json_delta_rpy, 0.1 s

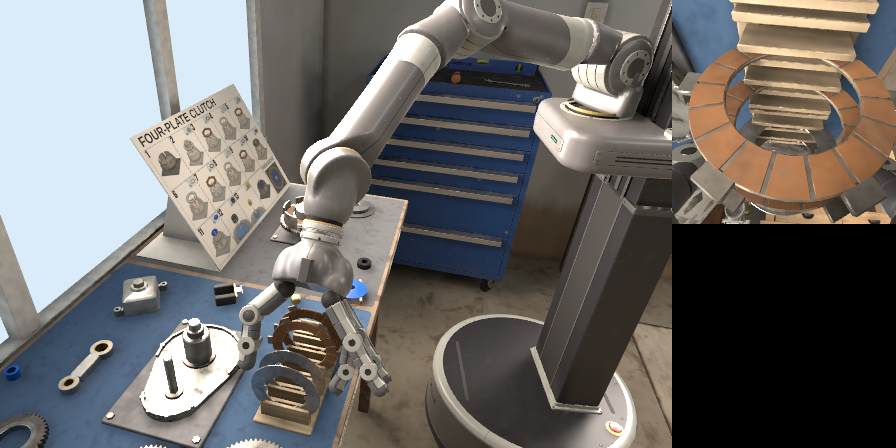R 634 623 66, 13 57 -81, -99 15 -5, 108, tips 0 -67 176, 30 124 158, 0 65 178, -30 123 159. Camera 548 1079 570, 6 -86 -51, -99 -10 4

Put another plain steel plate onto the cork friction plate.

{"arm": {"position": {"x": -0.2, "y": -0.1, "z": -0.9}}}
